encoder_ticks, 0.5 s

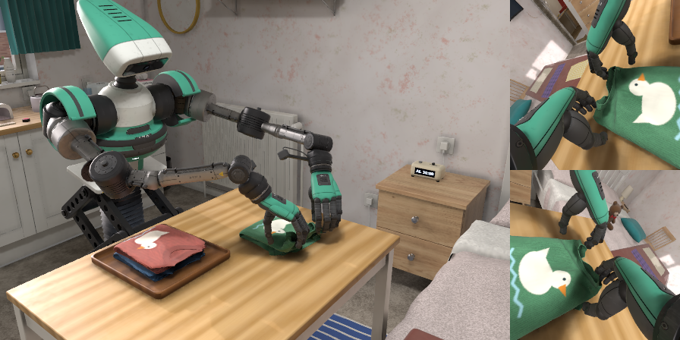R joints 81 10 -56 52 58 -61 -6, 709 -9 45, 0 0 -100, 78 62 0, 52, tips 15 13 124, 21 80 126, 4 81 125, -12 81 122, -28 83 109. L joints 86 22 -63 47 82 -60 -27, 723 123 44, -1 -2 -100, -71 70 -1, 52, tips 15 -13 125, 21 -80 126, 4 -81 125, -13 -81 122, -27 -82 109. Torso joints 171. Base. Camera 1339 -851 604, -61 71 -33, 76 65 -2
2968,2159,1411,2644,2708,1349,1980,52,15,13,124,21,80,126,4,81,125,-12,81,122,-28,83,109,3021,2294,1331,2586,2981,1363,1736,52,15,-13,125,21,-80,126,4,-81,125,-13,-81,122,-27,-82,109,171,0,0,2048

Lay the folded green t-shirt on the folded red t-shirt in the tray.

2972,2153,1412,2632,2710,1351,1974,52,15,13,125,21,81,125,4,80,125,-12,81,122,-28,83,109,3024,2288,1332,2575,2982,1363,1732,52,15,-13,124,21,-81,125,4,-81,125,-13,-81,122,-28,-82,110,171,0,0,2048
